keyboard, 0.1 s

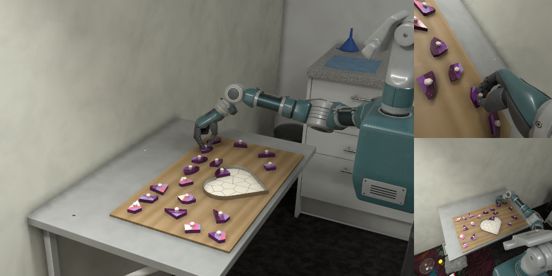R 11 814 1770, 0 100 1, -100 0 -5, 6, tips 15 36 124, 24 57 125, 6 56 125, -10 40 63, -21 39 57. Base. Camera 849, 1 41 91, 100 -2 0

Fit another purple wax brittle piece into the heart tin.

> x6
